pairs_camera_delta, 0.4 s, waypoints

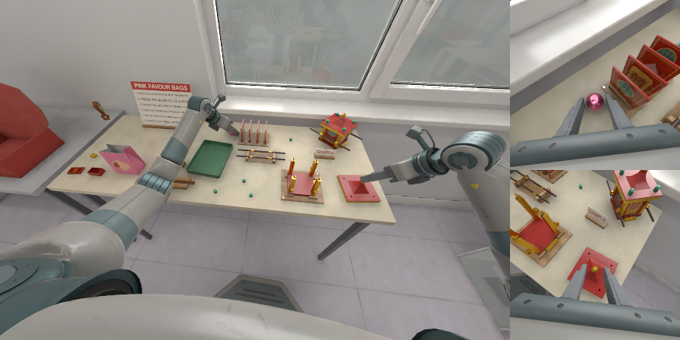R 407 25 600, -16 24 96, 94 -27 22, 40. L -115 -198 878, 35 15 92, 81 45 -38, 50. Base. Camera 569, 0 -64 -77

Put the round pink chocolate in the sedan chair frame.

R: position x=+0 y=+0 z=+0 | L: position x=+0 y=+0 z=+0 grip=-5 | base forward=+0 left=+0 turn_left=+0.0
